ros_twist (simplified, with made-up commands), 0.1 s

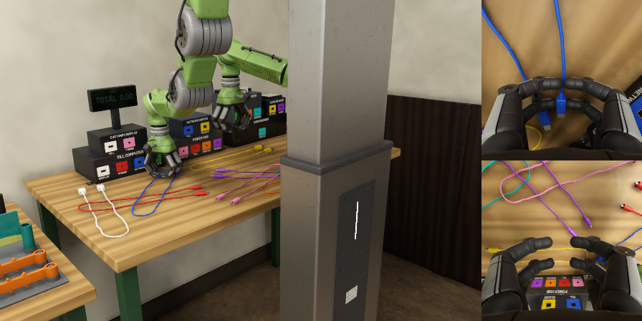R 381 -101 141, 0 0 -100, 0 100 0, 23, tips 18 -20 131, 18 20 130, -18 20 130, -18 -20 130. L 510 97 -4, 0 0 -100, 90 44 0, 1, tips 18 10 126, 18 -7 124, -18 -14 128, -18 13 128. Base. Camera -659 762 477, 72 -62 -31, -66 -75 -2

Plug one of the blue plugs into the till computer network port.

right_twist: {linear: {x: 0.000, y: 0.000, z: 0.000}, angular: {x: 0.00, y: 0.00, z: 0.00}}
right_gripper: {position: 0.023}
right_thumb: {thumb_x: 0.000, thumb_y: 0.000, thumb_z: 0.000}
right_index: {index_x: 0.000, index_y: 0.000, index_z: 0.000}
right_middle: {middle_x: 0.000, middle_y: 0.000, middle_z: 0.000}
right_ring: {ring_x: 0.000, ring_y: 0.000, ring_z: 0.000}
left_twist: {linear: {x: 0.000, y: 0.000, z: 0.000}, angular: {x: 0.00, y: 0.00, z: 0.00}}
left_gripper: {position: 0.000}
left_thumb: {thumb_x: 0.000, thumb_y: -0.038, thumb_z: -0.020}
left_index: {index_x: 0.000, index_y: 0.036, index_z: -0.020}
left_middle: {middle_x: 0.000, middle_y: 0.045, middle_z: -0.063}
left_ring: {ring_x: 0.000, ring_y: -0.037, ring_z: -0.053}
cmd_vel: {linear: {x: 0.000, y: 0.000}, angular: {z: 0.00}}
